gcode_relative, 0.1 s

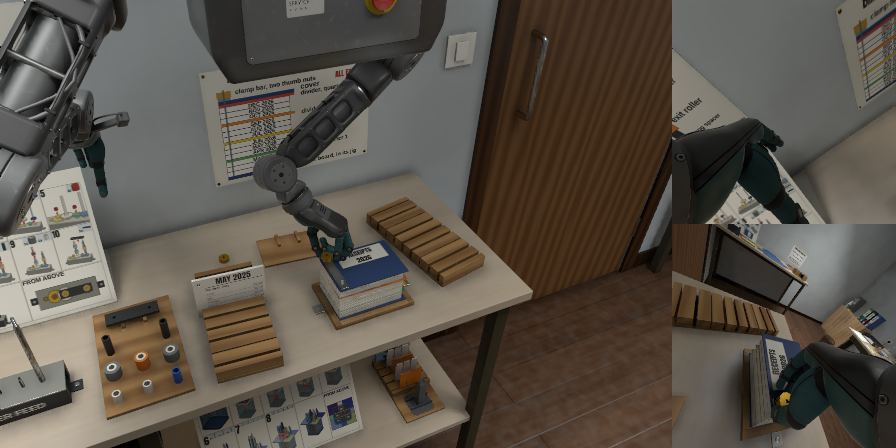R 90 -57 111, -2 2 -100, -55 -84 -1, 23, tips 15 27 124, 24 65 125, 6 65 125, -10 40 66. L 284 348 295, 0 0 -100, -100 0 0, 96, tips 15 12 123, 21 -106 124, 4 -106 125, -13 -107 122. Base. Camera -777 295 915, 73 -31 -61, -39 -92 0

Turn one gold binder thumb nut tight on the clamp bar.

T1 G91 G1 X0.4 Y0.1 Z-0.4 A0.0 B0.0 C-11.3 S20.5
T1 M100 (thumb) 0.2 -1.5 0.3
T1 M100 (index) 0.0 3.7 0.0
T1 M100 (middle) 0.0 3.7 0.0
